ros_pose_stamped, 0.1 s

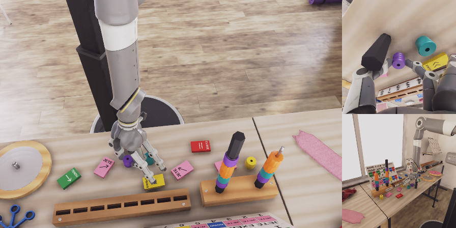R 272 -407 36, -2 -20 -98, 100 -7 0, 32, tips 0 -29 176, 30 123 158, 0 25 178, -30 122 159. Base. Camera 609 -735 896, -27 53 -80, 89 46 0
pose: {position: {x: 0.2718, y: -0.4075, z: 0.0358}, orientation: {x: 0.728, y: 0.678, z: -0.076, w: 0.070}}
gripper: {position: 0.0316}
thumb: {thumb_x: 0.0000, thumb_y: -0.0295, thumb_z: 0.1758}
index: {index_x: 0.0303, index_y: 0.1233, index_z: 0.1581}
middle: {middle_x: 0.0000, middle_y: 0.0254, middle_z: 0.1780}
ring: {ring_x: -0.0303, ring_y: 0.1224, ring_z: 0.1587}
base: {forward: 0.0000, left: 0.0000, turn_left: 0.000}

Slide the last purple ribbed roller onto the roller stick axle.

pose: {position: {x: 0.2718, y: -0.4076, z: 0.0367}, orientation: {x: 0.728, y: 0.678, z: -0.076, w: 0.070}}
gripper: {position: 0.0157}
thumb: {thumb_x: 0.0000, thumb_y: -0.0197, thumb_z: 0.1731}
index: {index_x: 0.0303, index_y: 0.1155, index_z: 0.1643}
middle: {middle_x: 0.0000, middle_y: 0.0108, middle_z: 0.1733}
ring: {ring_x: -0.0303, ring_y: 0.1150, ring_z: 0.1647}
base: {forward: 0.0002, left: 0.0000, turn_left: 0.000}
